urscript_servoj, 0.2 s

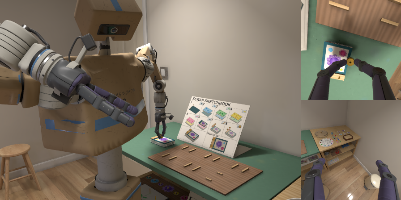R joints 75 124 -39 139 -44 22 -162, 317 -411 481, 80 28 -53, 40 -91 13, 126, tips 0 -74 146, 0 74 147. L joints 48 118 -119 112 -20 -2 156, -9 585 71, 0 0 -100, -17 -98 0, 17, tips 0 16 146, 0 -18 146. Torso joints 583. Base. Camera 531 -808 597, -39 90 -20, 92 39 -3
servoj([1.3013, 2.1676, -0.6776, 2.4295, -0.7763, 0.3807, -2.8207]) # right
rq_move(0) # right
set_thumb([0.000, -0.074, 0.146]) # right
set_index([0.000, 0.074, 0.147]) # right
servoj([0.8319, 2.0559, -2.0827, 1.9481, -0.3532, -0.0276, 2.7314]) # left
rq_move(221) # left
set_thumb([0.000, 0.016, 0.146]) # left
set_index([0.000, -0.018, 0.146]) # left
set_torso([0.583])
set_base([0.000, 0.000, 0.0000])

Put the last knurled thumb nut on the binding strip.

servoj([0.8547, 2.0795, -2.1543, 1.8749, -0.3108, 0.0367, 2.7849]) # left
rq_move(251) # left
set_thumb([0.000, 0.010, 0.143]) # left
set_index([0.000, -0.009, 0.144]) # left
